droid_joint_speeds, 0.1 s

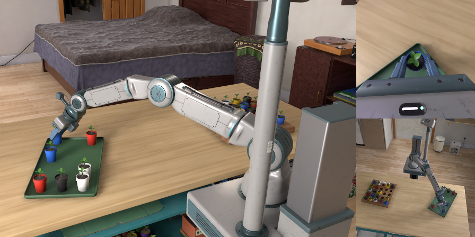R joints -33 68 5 45 -7 28 3, 747 493 49, 51 38 -77, 58 -81 -1, 40. Torso joints 503. Base. Camera -780 771 779, 81 -44 -40, -46 -89 3

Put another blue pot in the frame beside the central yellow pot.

[0.04, -0.28, 0.04, -0.05, 0.02, 0.34, -0.06, 0.99, 0.000, 0.000, 0.000, 0.00]
